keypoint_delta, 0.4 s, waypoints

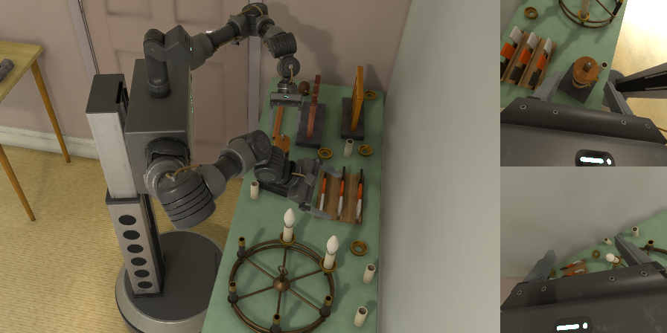R 228 1045 869, 82 58 1, -27 40 -87, 110. L 134 1222 1324, -5 77 -64, -100 0 8, 81. Base. Camera 1467, 1 73 68, 100 -1 0

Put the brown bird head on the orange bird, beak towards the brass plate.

R499500501 L504500632558514488549515565 B500500500
